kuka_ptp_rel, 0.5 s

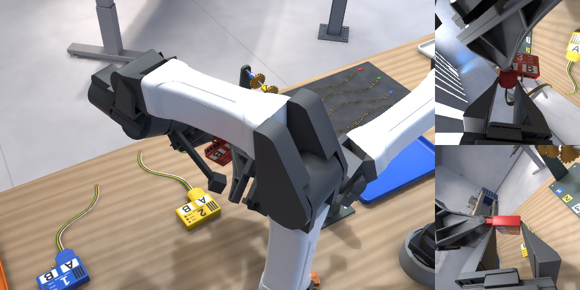R joints 81 46 67 22 160 -92, 312 191 183, 97 10 -24, -10 -73 -68, 50. L joints -13 0 97 76 31 -29, 339 226 212, 26 -82 -50, 45 56 -69, 34. Camera -134 586 757, 57 -43 -70, -61 -79 -1

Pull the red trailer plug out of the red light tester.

R: PTP_REL {A1 -0.98, A2 0.05, A3 2.73, A4 10.93, A5 2.64, A6 6.58}
R: GRIP(40.3)
L: PTP_REL {A1 -3.78, A2 0.00, A3 -3.10, A4 -3.50, A5 -2.93, A6 -0.81}
L: GRIP(24.3)
